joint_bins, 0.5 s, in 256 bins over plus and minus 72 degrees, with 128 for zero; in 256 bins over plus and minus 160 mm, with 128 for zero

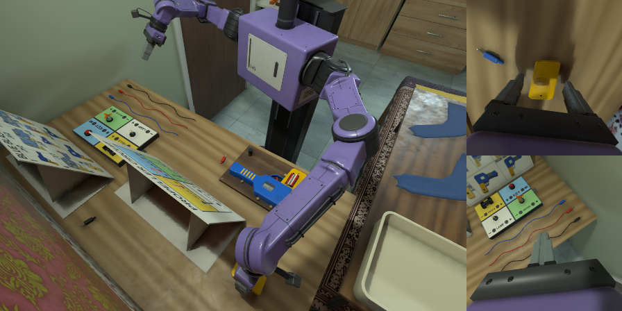R joints 119 104 81 136 46 95 12, 439 -402 207, 61 -9 -79, -15 -99 0, 0. L joints 104 50 53 54 87 89 77, 597 492 36, 0 0 -100, 96 27 0, 78. Torso joints 652. Base. Camera 725 572 707, -39 -50 -78, -79 61 1

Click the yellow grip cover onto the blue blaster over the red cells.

128 128 128 128 128 128 128 0 125 127 129 127 129 125 128 172 128 128 128 128
